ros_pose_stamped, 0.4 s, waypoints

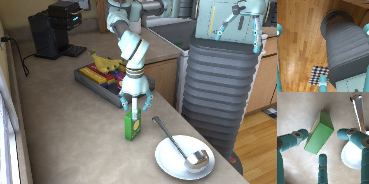R 582 -263 120, 0 0 -100, 21 98 0, 59, tips 0 -37 147, 33 18 146, -33 19 147. L 373 52 353, 0 0 -100, 0 -100 0, 142, tips 0 82 147, 71 -41 147, -71 -41 147. Camera 1266 -15 669, -79 -27 -54, -33 94 0
right_pose: {position: {x: 0.5819, y: -0.2631, z: 0.1196}, orientation: {x: -0.107, y: -0.994, z: -0.001, w: 0.001}}
right_gripper: {position: 0.0588}
right_thumb: {thumb_x: 0.0000, thumb_y: -0.0372, thumb_z: 0.1465}
right_index: {index_x: 0.0325, index_y: 0.0184, index_z: 0.1465}
right_middle: {middle_x: -0.0326, middle_y: 0.0187, middle_z: 0.1470}
left_pose: {position: {x: 0.3728, y: 0.0523, z: 0.3529}, orientation: {x: -1.000, y: 0.000, z: 0.001, w: 0.001}}
left_gripper: {position: 0.1421}
left_thumb: {thumb_x: 0.0000, thumb_y: 0.0820, thumb_z: 0.1466}
left_index: {index_x: 0.0711, index_y: -0.0411, index_z: 0.1465}
left_middle: {middle_x: -0.0711, middle_y: -0.0411, middle_z: 0.1465}

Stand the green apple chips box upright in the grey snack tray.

right_pose: {position: {x: 0.5822, y: -0.2634, z: 0.0979}, orientation: {x: -0.107, y: -0.994, z: -0.001, w: 0.000}}
right_gripper: {position: 0.0584}
right_thumb: {thumb_x: 0.0000, thumb_y: -0.0373, thumb_z: 0.1465}
right_index: {index_x: 0.0323, index_y: 0.0184, index_z: 0.1467}
right_middle: {middle_x: -0.0324, middle_y: 0.0182, middle_z: 0.1470}
left_pose: {position: {x: 0.3727, y: 0.0524, z: 0.3530}, orientation: {x: -1.000, y: 0.000, z: 0.000, w: 0.000}}
